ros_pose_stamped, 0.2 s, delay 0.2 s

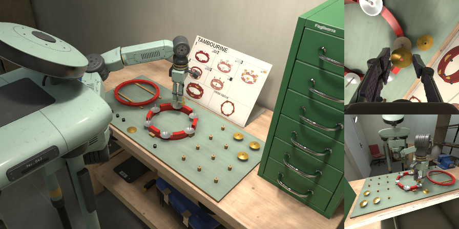R 731 60 98, 0 0 -100, 90 43 0, 42. Base. Camera -160 -754 929, 57 55 -62, 70 -71 1
pose: {position: {x: 0.7312, y: 0.0595, z: 0.0975}, orientation: {x: 0.534, y: 0.846, z: 0.002, w: 0.002}}
gripper: {position: 0.0422}
base: {forward: 0.0000, left: 0.0000, turn_left: 0.000}

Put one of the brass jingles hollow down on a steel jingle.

pose: {position: {x: 0.7276, y: 0.0703, z: 0.0914}, orientation: {x: 0.496, y: 0.868, z: 0.002, w: 0.002}}
gripper: {position: 0.0397}
